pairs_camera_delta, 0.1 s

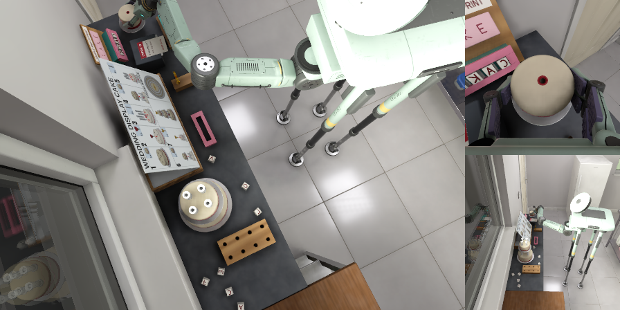R -432 -581 1351, -72 3 70, 16 -97 20, 80. Base. Camera 1287, 0 -21 -98

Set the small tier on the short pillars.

position x=+9 y=+10 z=-54 rotation rx=+0.0 ry=-0.6 rz=-2.9 grip=-10 | base forward=+0 left=+0 turn_left=+0.0
